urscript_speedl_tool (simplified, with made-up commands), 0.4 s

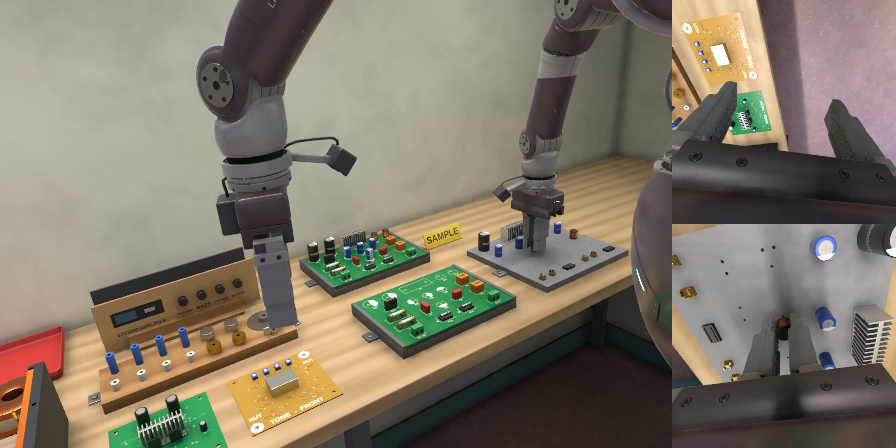R 384 455 931, 0 100 1, -47 -1 88, 15. L -90 247 453, 0 100 0, 15 0 -99, 94. Base. Camera 482, -4 36 93, 99 11 0

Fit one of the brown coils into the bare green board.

right: speedl(in_tool([0.129, 0.018, -0.044, 0.00, 0.00, -0.69]), a=5)
right: rq_move(255)
left: speedl(in_tool([0.001, 0.001, 0.000, 0.00, 0.00, 0.00]), a=5)
left: rq_move(0)
set_base([0.000, 0.000, 0.000])
